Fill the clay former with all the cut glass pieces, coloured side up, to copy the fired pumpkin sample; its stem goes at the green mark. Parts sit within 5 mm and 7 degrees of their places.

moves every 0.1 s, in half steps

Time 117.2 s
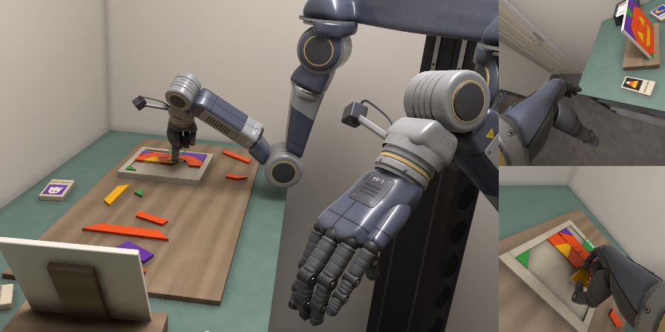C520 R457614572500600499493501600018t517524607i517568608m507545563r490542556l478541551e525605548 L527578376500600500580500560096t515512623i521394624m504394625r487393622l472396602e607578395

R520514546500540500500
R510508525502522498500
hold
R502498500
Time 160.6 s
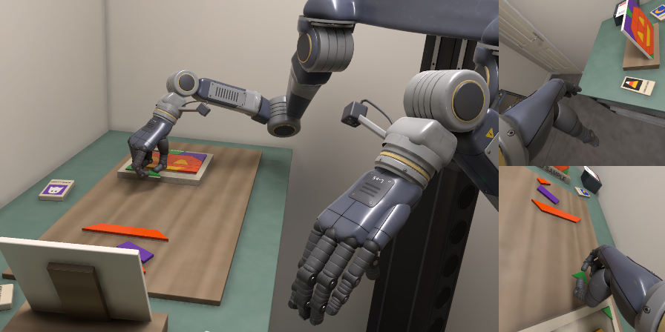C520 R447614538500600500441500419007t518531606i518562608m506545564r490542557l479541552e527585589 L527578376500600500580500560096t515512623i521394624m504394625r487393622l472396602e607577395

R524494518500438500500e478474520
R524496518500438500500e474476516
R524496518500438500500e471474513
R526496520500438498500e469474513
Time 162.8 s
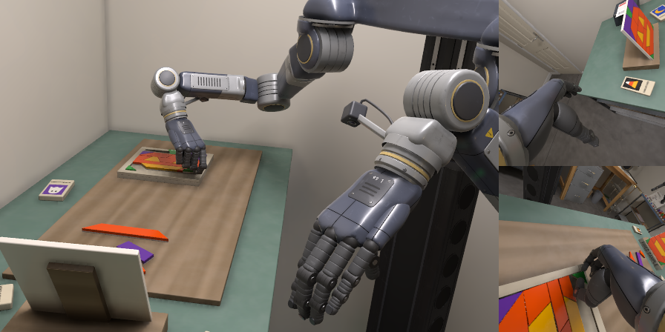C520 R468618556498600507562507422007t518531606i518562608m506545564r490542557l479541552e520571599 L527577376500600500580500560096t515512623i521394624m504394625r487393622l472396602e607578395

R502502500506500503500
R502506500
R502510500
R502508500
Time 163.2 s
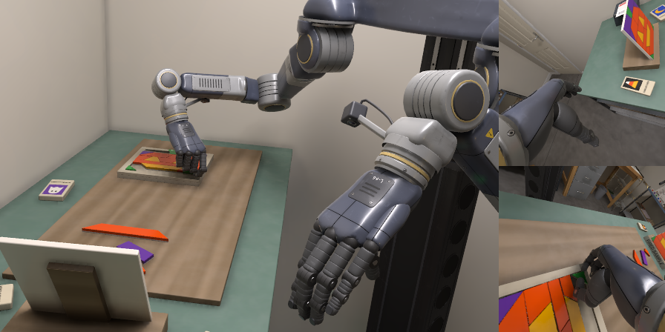C520 R468619556497599510562510422007t518531606i518562608m506545564r490542557l479541552e520571599 L527577376500600500580500560096t515512623i521394624m504394625r487393622l472396602e607578395

hold
hold
hold
Rt500502499i500498499
R502496500t500499500i500499500
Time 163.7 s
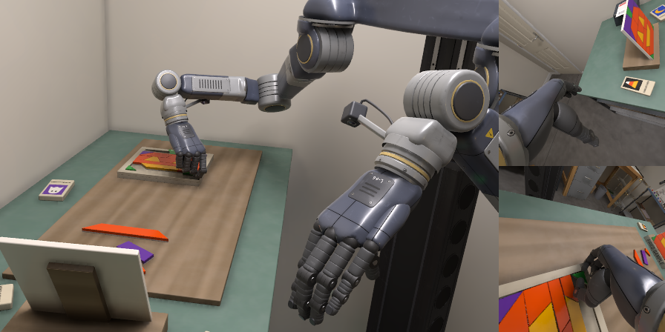C520 R468620556497599510562510422007t518531606i518562608m506545564r490542557l479541552e520572599 L527577376500600500580500560096t515512623i521394624m504394625r487393622l472396602e607578395

R502486500t500498500i500502500
R500478496500502500500t500497501i500503500
R489476469498520500500t500496500i500505500
R475478440496540500500t499494501i499507500m500499504r500499502l500499502
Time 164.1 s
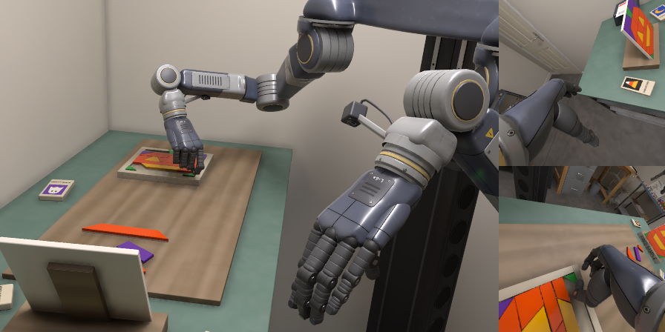C520 R467615552498600509554509416013t518527607i518566608m506545564r490542557l479541552e519571598 L527577376500600500580500560096t515512623i521394624m504394625r487393622l472396602e607578395

R465482417496554500500t499495500m500500506r500499504l500499504
R462488406496562500500m500499507l500499503
R461490402494566501500t500499499m500500506e487534467
R459492400494566503500r500500502l500500502e489536463
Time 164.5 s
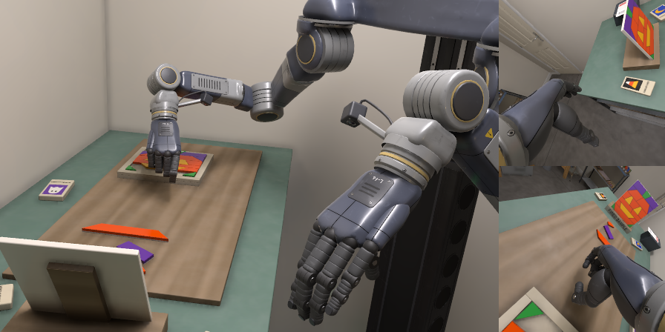C520 R458613531502600506510506401019t517523607i517570608m506544573r490541561l478540555e515577593 L527578376500600500580500560096t515512623i521394624m504394625r487393622l472396602e607578395

R459494402494566503500r500500502
R459496402496566504500m500500501r500500502
R459496400495566506500r500500502l501500502
R461496402495564508500r500500502
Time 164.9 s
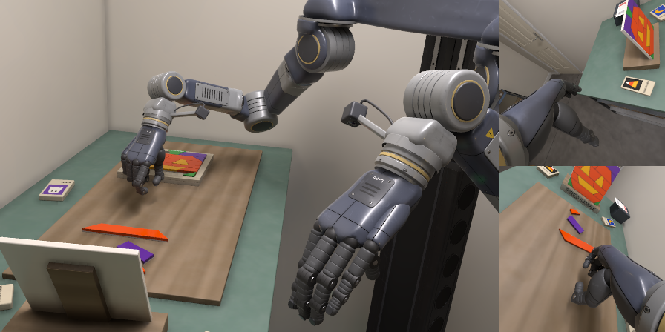C520 R449612509502600502461503408019t517523606i517570608m506544574r490541564l478540558e510582585 L527578376500600500580500560096t515512623i521394624m504394625r487393622l472396602e607577395

R469498419495554506500r500500502
R477500442497540506500l500499501e480518460
R489500469500522504500r500499501e490514475
R497500492500508502500
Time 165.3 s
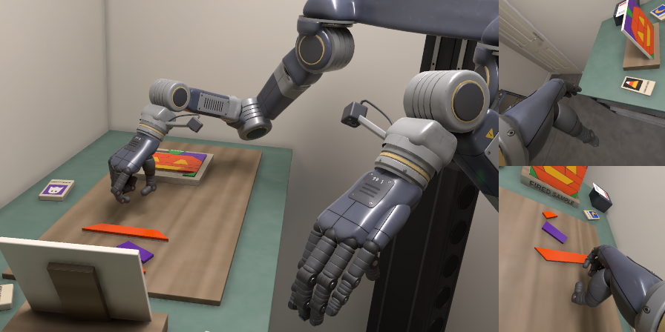C520 R445612498500600501440501420019t517523606i517570608m506544574r490540566l478539559e505585577 L527578376500600500580500560096t515512623i521394624m504394625r487393622l472396602e607577395

hold
R502500502
hold
hold
R502498500e503508492
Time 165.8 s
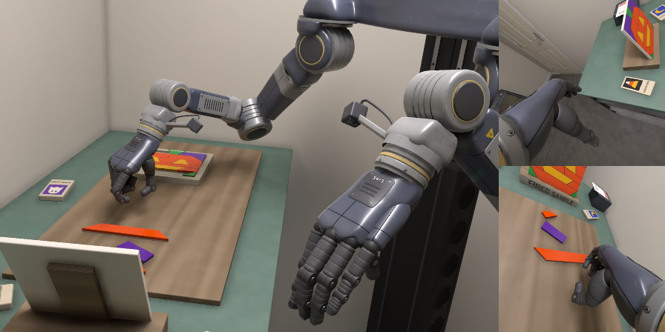C520 R445612498500600500440500420019t517523606i517570608m506544574r490540566l478539559e505585577 L527578376500600500580500560096t515512623i521394624m504394625r487393622l472396602e607578395

Re510524477
Re515532467
Re515530465
R502500502
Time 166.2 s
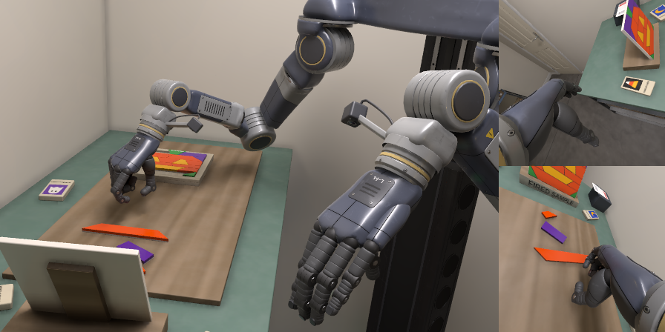C520 R445612498500600500440500420019t517523606i517570608m506544574r490540566l478539559e508591571 L527577376500600500580500560096t515512623i521394624m504394625r487393622l472396602e607578395

hold
hold
R504498504500502500500
R514498517500512500500
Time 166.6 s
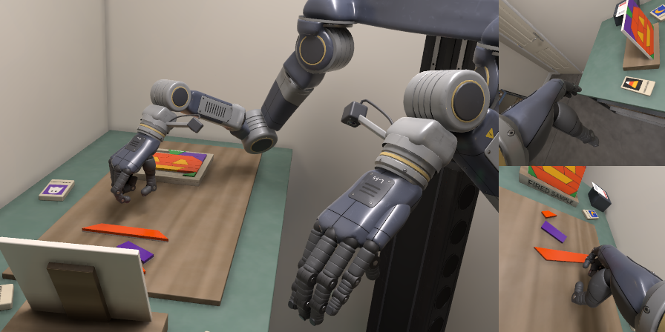C520 R445612499500600501438500421019t517523606i517570608m506544574r490540566l478539559e509591570 L527578376500600500580500560096t515512623i521394624m504394625r487393622l472396602e607578395

R525496532498524500500e539510516
R534494543498532500500e553516513
R540496548500536500500
R540496548502538500500
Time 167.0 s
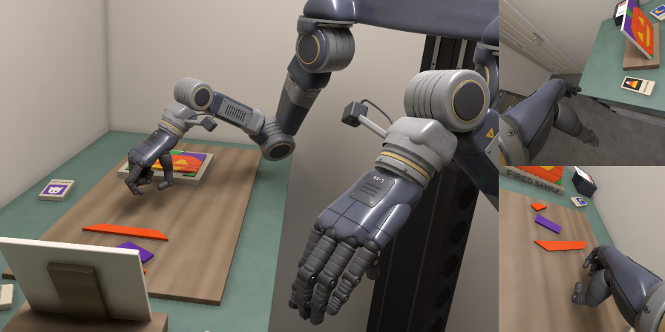C520 R452612508500600499421499439019t517523606i517570608m506544574r490540566l478539559e521596572 L527577376500600500580500560096t515512623i521394624m504394625r487393622l472396602e607578395

R538496548502540500500
R538496548500540500500
R538496548500540498500
R538498546502542498500
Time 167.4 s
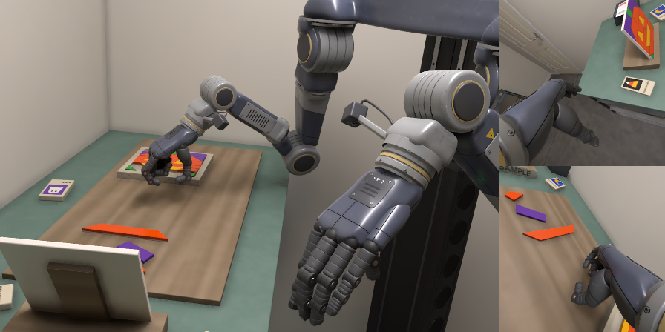C520 R460611518500600499406499466019t517523606i517570608m506544574r490540566l478539559e537602565 L527578376500600500580500560096t515512623i521394624m504394625r487393622l472396602e607577395

R536498541502544498500
R533498537500546500500
R531500535500546500500
R527500531502548498500
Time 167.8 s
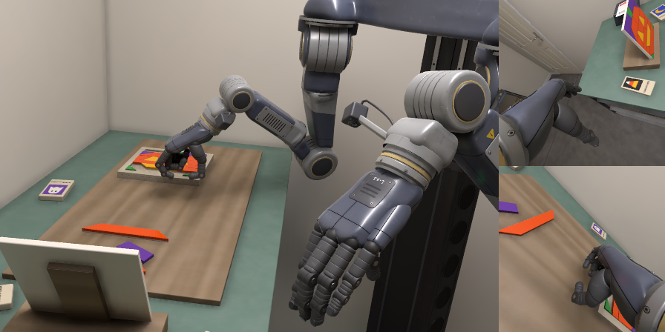C520 R466610526499600500400499500019t517523606i517570608m506544574r490540566l478539559e547603561 L527578376500600500580500560096t515512623i521394624m504394625r487393622l472396602e607577395

R522500522502550498500
R515502509500552498500
R508504501500552498500
R501506490500552500500
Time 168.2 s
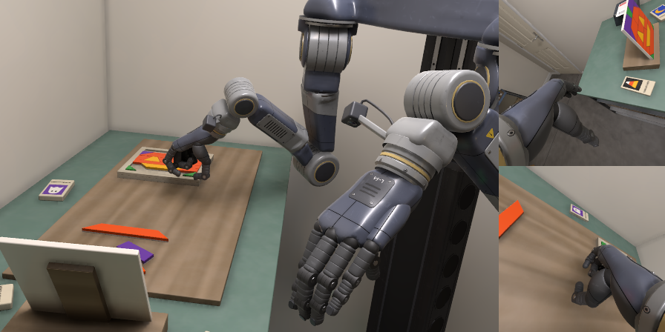C520 R469611528500600500408500539019t517523606i517570608m506544574r490540566l478539559e547605554 L527578376500600500580500560096t515512623i521394624m504394625r487393622l472396602e607577395

R494504479500552500500
R489504471500550498500
R485504465500546498500e498490351
R482502460502544500500
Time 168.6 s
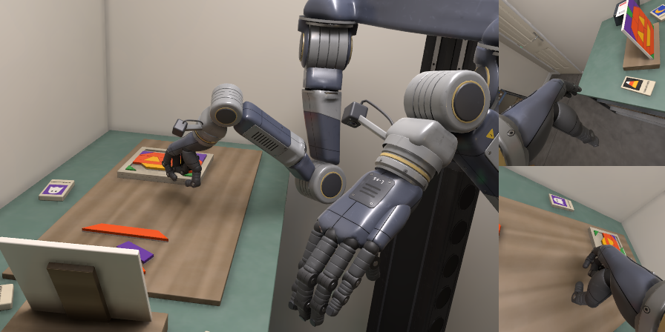C520 R466612520500600499428501570019t517523606i517570608m506544574r490540566l478539559e546606526 L527578375500600500580500560096t515512623i521394624m504394625r487393622l472396602e607578395

R478502456502544500500
R474502455502542500500
R472502453500540500500
R471502449500538502500
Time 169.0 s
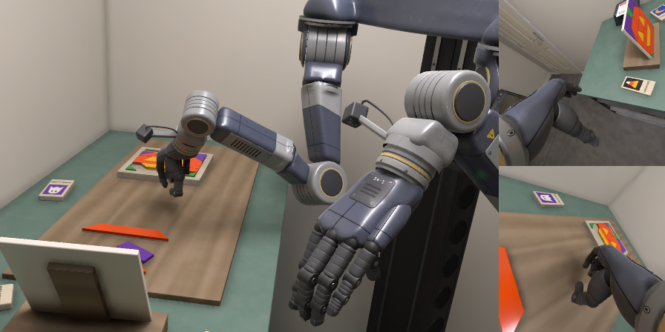C520 R460612509500600500454500589019t517523606i517570608m506544574r490540566l478539559e541598503 L527578375500600500580500560096t515512623i521394624m504394625r487393622l472396602e607578395

R471504449500538502500
R471504449500538500500e465442424
R469504447500536500500e463436426
R469508445500534500500e455440446
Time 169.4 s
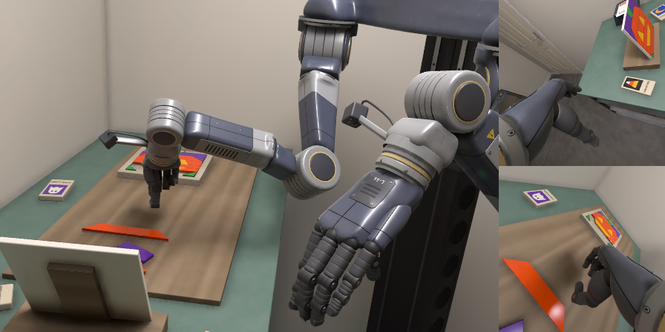C520 R453613497500600500480500598019t517523606i517570608m506544574r490540566l478539559e534586487 L527578375500600500580500560096t515512623i521394624m504394625r487393622l472396602e607578395

R469512447500536500500
R467514445498536500500
R469518447498534502500
R474520457500526502500
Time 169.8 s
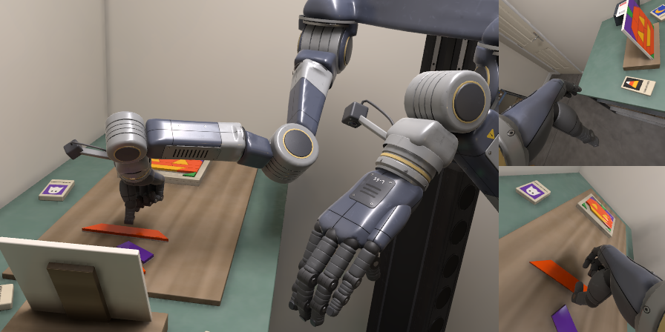C520 R446617485500600501507499600019t517523606i517570608m506544574r490540566l478539559e521575481 L527578375500600500580500560096t515512623i521394624m504394625r487393622l472396602e607578395

R481520468500520500500
R490510483498512500500
hold
hold
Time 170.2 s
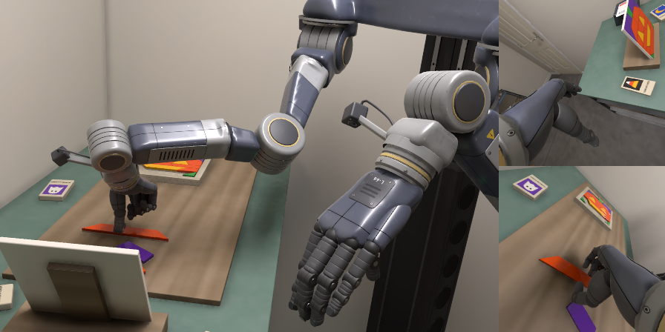C520 R444619481500600501514499599019t517523606i517570608m506544574r490540566l478539559e515570480 L527578375500600500580500560096t515512623i521394624m504394625r487393622l472396602e607578395

hold
R502502502
hold
hold
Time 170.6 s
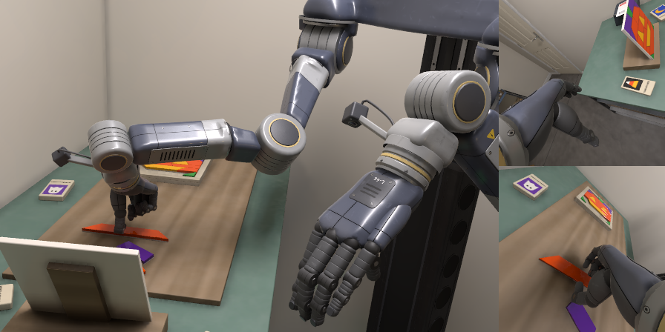C520 R444619481500600500514500599019t517523606i517570608m506544574r490540566l478539559e515570480 L527578375500600500580500560096t515512623i521394624m504394625r487393622l472396602e607578395

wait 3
R502498504
R499498506
hold
hold
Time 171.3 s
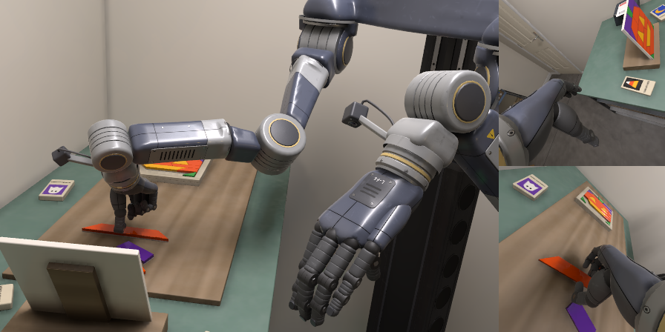C520 R444619482500600500514500599019t517523606i517570608m506544574r490540566l478539559e515570480 L527578375500600500580500560096t515512623i521394624m504394625r487393622l472396602e607578395

hold
R495510508
R489520513
R489522513
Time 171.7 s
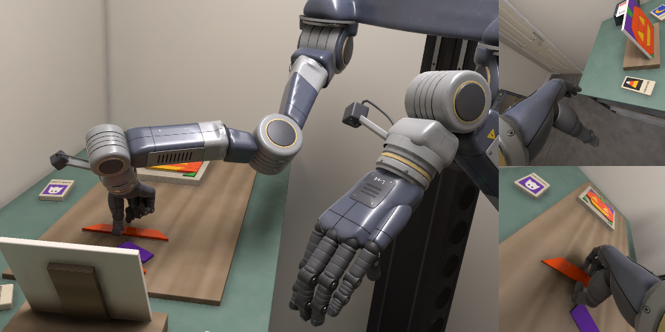C520 R443622483500600500514500599019t517523606i517570608m506544574r490540566l478539559e514571481 L527578375500600500580500560096t515512623i521394624m504394625r487393622l472396602e607578395

R493518509
R500510504
hold
hold
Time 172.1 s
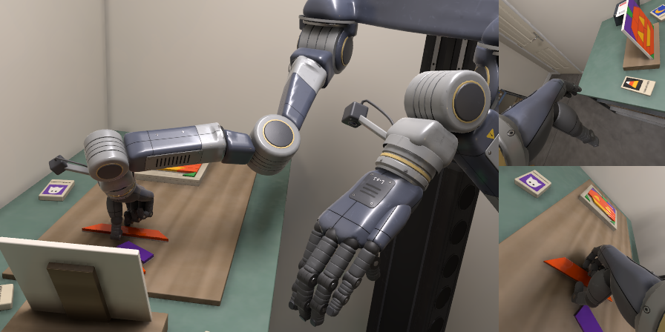C520 R442624484500600500514500599019t517523606i517570608m506544574r490540566l478539559e513571482 L527578375500600500580500560096t515512623i521394624m504394625r487393622l472396602e607578395

hold
Rt500504500i500495500
Rt500505500
Ri500495500
Rt500498500i501495500
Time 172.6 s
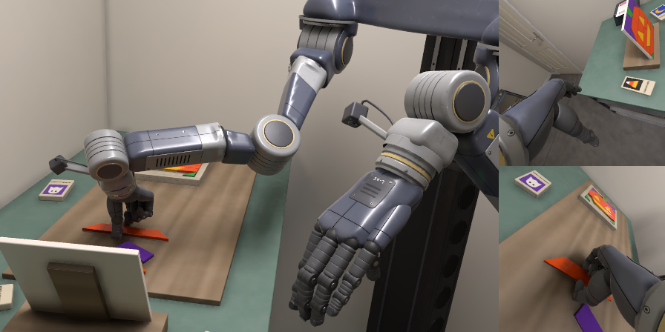C520 R442624484500600500514500599014t517526607i517567608m506544574r490540566l478539559e513571482 L527578375500600500580500560096t515512623i521394624m504394625r487393622l472396602e607578395

Rt500501499i501496498
Rt500506497i501493496m500500497r500500497l501501498
Rt501511496i502491495
R500494502m500500497r500500497l501501497
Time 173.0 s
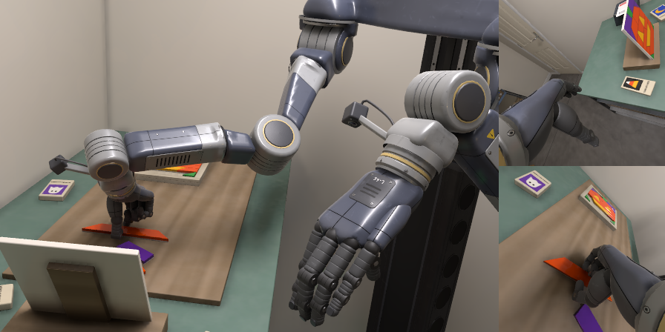C520 R442624483500600500514500599014t517526607i518566608m506544571r490540563l479540557e513571482 L527578375500600500580500560096t515512623i521394624m504394625r487393622l472396602e607578395

R500486504t501511496i502489495m500500497r500500497
R502474504m500500497l501500498
R502464504500496502500m500500497r500500497l500500498
R502460518500478500500
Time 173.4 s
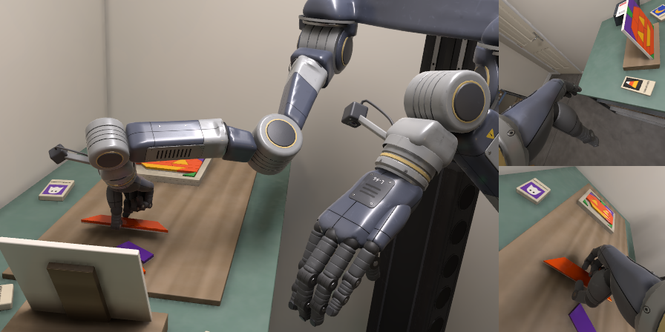C520 R442618484500600500510500599014t518526607i518566608m506544568r490540560l479540555e514571481 L527578375500600500580500560096t515512623i521394624m504394625r487393622l472396602e607578395

R507462537500460500500m500500497r500501497l500500498e544528498
R508470549500446500500
R509478557500436500500m500500497r500501498l500501498
R506484561500432500500
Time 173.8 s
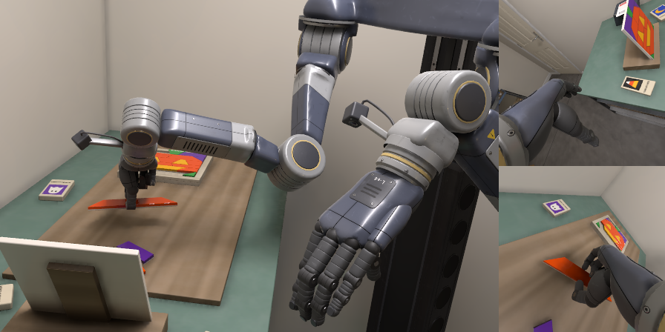C520 R443612495500600500468500595014t518526607i518566608m506544565r490541558l478540553e525580484 L527578375500600500580500560096t515512623i521394624m504394625r487393622l472396602e607578395

R506488561500432500500m500501498r500501498l500501498
R507490559500432500500
R509492559500432500500
R509494559500432500500m500501499r499502499l500501499
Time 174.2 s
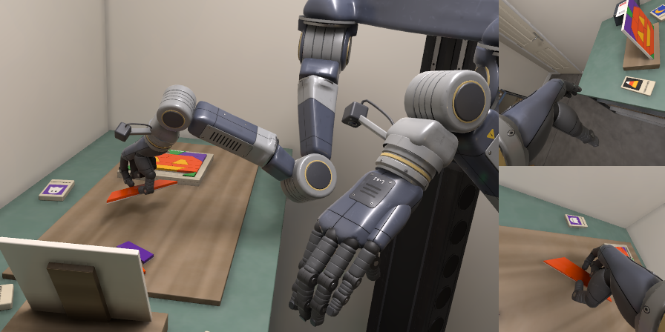C520 R444610507500600499425501566014t518526607i518566608m506545563r490542556l478541551e534592495 L527578375500600500580500560096t515512623i521394624m504394625r487393622l472396602e607578395

R507494559500432500500
R506494561500434500500
R506496561502432500500e500526548
R509496559500432502500
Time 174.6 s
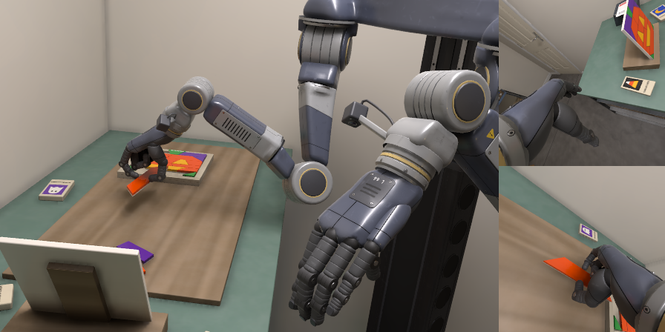C520 R446609520500600500402500521015t518526607i518566608m506545563r490543556l478542551e536600507 L527578376500600500580500560096t515512623i521394624m504394625r487393622l472396602e607578395

R509496557500432502500
R507498557500432500500
R507502559500432500500
R507502557498432500500
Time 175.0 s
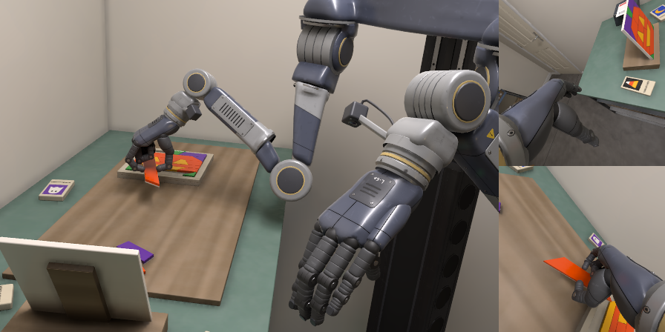C520 R447609533500600500404500471015t518526607i518566608m506545563r490543556l478542551e528601514 L527578376500600500580500560096t515512623i521394624m504394625r487393622l472396602e607578395

R509500557498432500500
R507500559500430500500
R507502557500434500500e419476531
R506502543500452502500e443480527
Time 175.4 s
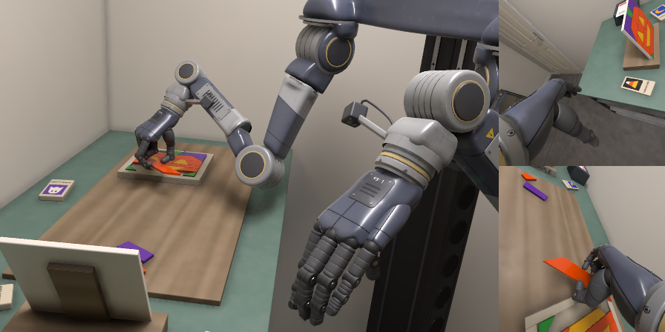C520 R448610544500600500430500429015t518526607i518566608m506545563r490543556l478542551e510597519 L527577376500600500580500560096t515512623i521394624m504394625r487393622l472396602e607578395

R501498528502472502500e473496534
R500496520502480500500t501512494i502489496e506518567
R505500516500482500500e524526587
R509504515498482500500e525518579
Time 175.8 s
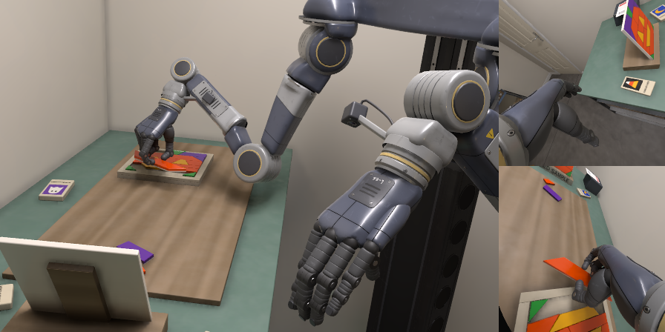C520 R448610549500600500442500418014t518527607i518566609m506545563r490543556l478542551e509599532 L527578376500600500580500560096t515512623i521394624m504394625r487393622l472396602e607578395

R505502516498482500500e516510568
R503502516500480500500e512504565
R504504520500474500500e511498577
R506504527500466500500e510490585
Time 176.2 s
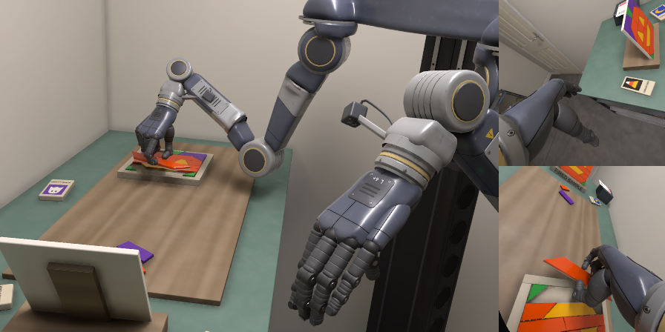C520 R449611552500600500458500409014t518527607i518566609m506545563r490543556l478542551e512601548 L527578376500600500580500560096t515512623i521394624m504394625r487393622l472396602e607578395

R505504533500464500500e508484587
R505508533500464500500e505480579
R507514533500464500500e504478567
R506514527498470500500e501480550
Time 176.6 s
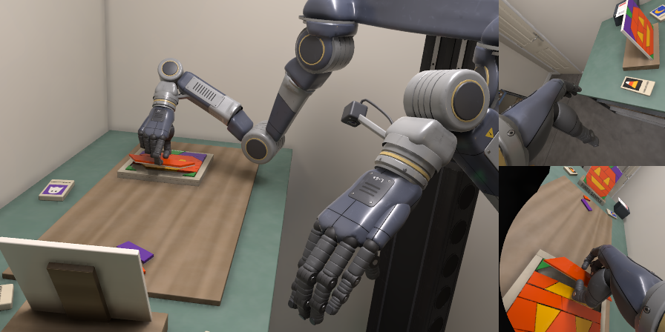C520 R449613559500600500481501402014t518527607i518566609m506545563r490543556l478542551e514596565 L527577376500600500580500560096t515512623i521394624m504394625r487393622l472396602e607578395

R505506514498484500500
hold
R502498500
hold
hold
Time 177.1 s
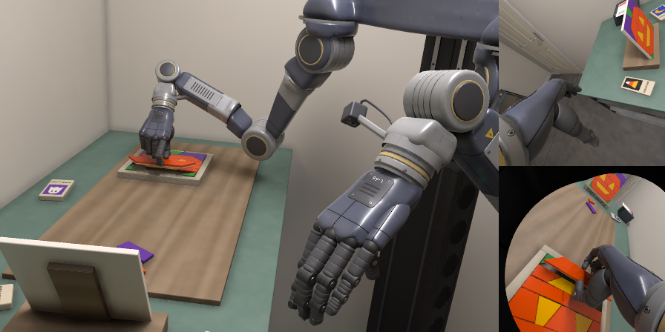C520 R450614561501600500488500401014t518527607i518566609m506545563r490543556l478542551e514595568 L527578376500600500580500560096t515512623i521394624m504394625r487393622l472396602e607578395

hold
Rt500510496i501488494
hold
hold
hold
